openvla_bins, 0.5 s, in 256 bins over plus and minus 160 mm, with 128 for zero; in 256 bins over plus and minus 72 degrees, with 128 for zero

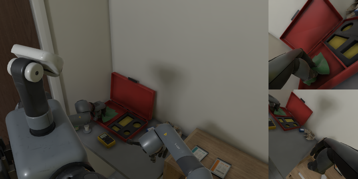R 94 291 1092, 1 82 57, 45 -51 73, 20, tips 17 28 124, 25 66 125, 6 65 125, -14 65 121. L -199 158 1572, 5 62 78, -60 64 -47, 0, tips 16 -36 124, 24 -51 125, 6 -51 125, -13 -51 121. Base. Camera 1855, 0 -82 -57

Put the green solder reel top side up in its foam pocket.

128 128 128 128 128 128 55 128 128 128 128 128 128 128 128 128 128 128 128 128 108 114 128 128 128 55 128 135 128 128 119 128 128 121 128 127 121 128 128 128 128
